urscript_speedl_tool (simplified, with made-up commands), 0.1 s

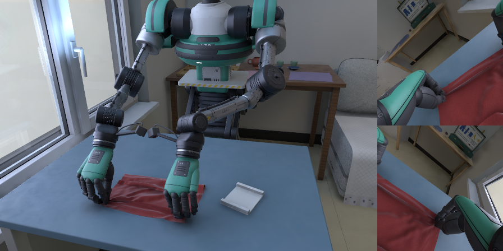R -237 463 611, 2 100 1, -30 1 -96, 0, tips 14 40 125, 19 51 126, 4 50 126, -13 47 121, -28 48 110. L -41 463 552, 1 100 1, 29 -1 96, 0, tips 14 -39 125, 17 -51 126, 4 -49 126, -13 -47 122, -28 -49 109. Base. Camera 478, -1 39 92, 100 3 0

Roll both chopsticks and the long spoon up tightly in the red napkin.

right: speedl(in_tool([0.004, -0.005, -0.041, 0.00, 0.00, 0.00]), a=5)
right: rq_move(255)
right: set_thumb([0.000, 0.000, 0.000])
right: set_index([0.000, 0.000, 0.000])
right: set_middle([0.000, 0.000, 0.000])
right: set_ring([0.000, 0.000, 0.000])
right: set_little([0.000, 0.000, 0.000])
left: speedl(in_tool([0.001, 0.033, -0.066, 0.00, 0.00, 0.00]), a=5)
left: rq_move(255)
left: set_thumb([0.000, 0.000, 0.000])
left: set_index([0.000, 0.000, 0.000])
left: set_middle([0.000, 0.000, 0.000])
left: set_ring([0.000, 0.000, 0.000])
left: set_little([0.000, 0.000, 0.000])
set_base([0.000, 0.000, 0.00])
